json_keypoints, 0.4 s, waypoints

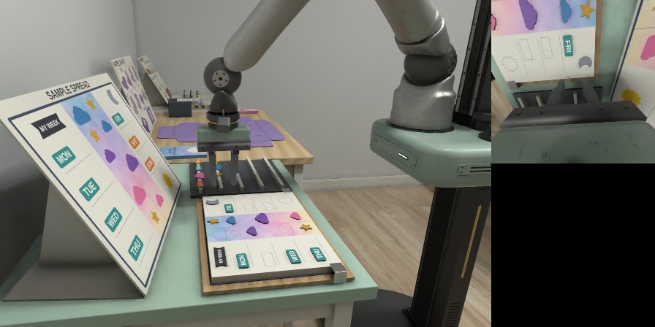R 561 122 62, 0 0 -100, 100 4 0, 33. Base. Camera 602 855 356, -11 -94 -33, -99 12 1
{"arm": {"points": [561.4, 121.7, 182.3, 534.9, 120.7, 62.3, 587.9, 123.0, 62.3]}, "base": [0.0, 0.0, 0.000]}

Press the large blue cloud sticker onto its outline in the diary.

{"arm": {"points": [567.2, -27.0, 181.0, 540.8, -28.2, 61.0, 593.7, -25.9, 61.0]}}
